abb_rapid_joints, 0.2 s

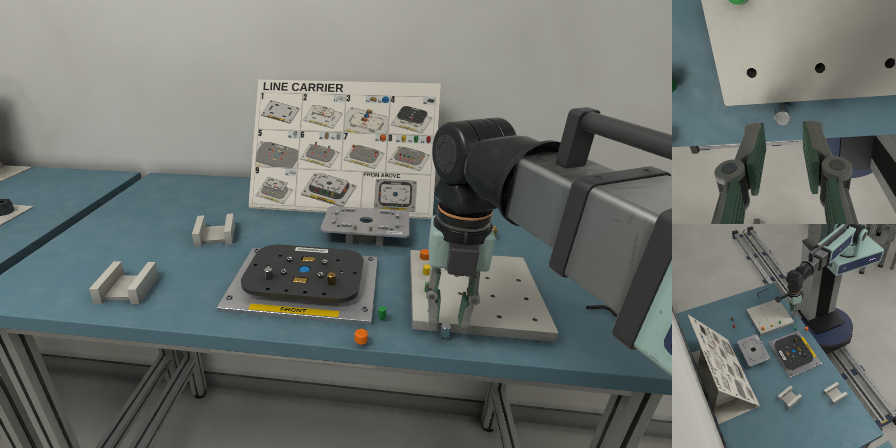R joints 64 91 49 49 0 -91 28, 296 -501 902, 0 0 -100, -100 3 0, 27. Torso joints 630. Base. Camera 385 -22 1279, 12 -88 -46, -99 -14 0
MoveAbsJ [63.9,91.0,49.5,49.5,0.0,-91.2,27.8], vmax, fine, tool0;
g_MoveTo 27.5;
Set_torso [630.0];
Set_base [0.0,0.0,0.0];

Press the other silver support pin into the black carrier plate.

MoveAbsJ [63.9,89.3,49.9,49.9,0.0,-89.5,27.9], vmax, fine, tool0;
Set_base [-0.2,0.0,0.0];
